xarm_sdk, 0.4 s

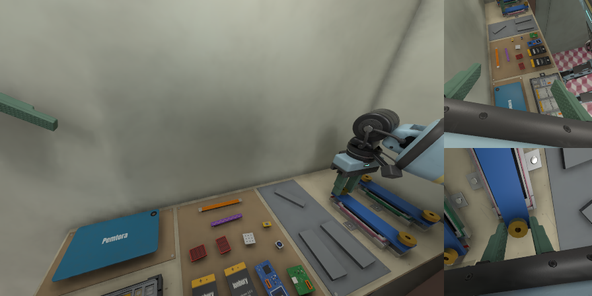R 540 -412 48, 0 -1 -100, -14 99 -1, 35. L 404 227 299, 8 -81 -58, -95 12 -29, 110. Base. Camera 223 -9 394, 87 -9 -49, -10 -100 0
right.set_servo_cartesian([540.4, -411.8, 48.0, -179.7, -0.1, -172.2])
right.set_gripper_position(271)
left.set_servo_cartesian([403.6, 227.0, 298.7, -153.1, -49.3, -118.3])
left.set_gripper_position(850)
base.move(0.0, 0.0, 0.0)

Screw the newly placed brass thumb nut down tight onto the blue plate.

right.set_servo_cartesian([540.6, -411.4, 47.6, -179.8, -0.3, -190.2])
right.set_gripper_position(178)
left.set_servo_cartesian([403.7, 227.1, 298.4, -153.2, -49.3, -118.2])
